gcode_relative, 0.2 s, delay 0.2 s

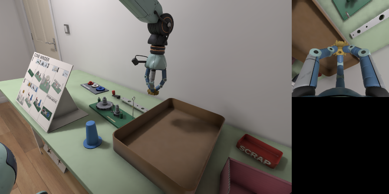R 545 -222 188, 0 0 -100, 96 27 0, 15, tips 0 -16 146, 14 7 145, -13 7 145. Base. Camera 47 -473 403, 78 45 -43, 53 -85 8

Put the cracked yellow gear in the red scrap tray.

G91 G1 X0.0 Y0.0 Z0.0 A0.0 B0.0 C0.0 S0.6
M100 (index) 1.0 -0.7 0.2
M100 (base) -2.6 -33.9 -0.8
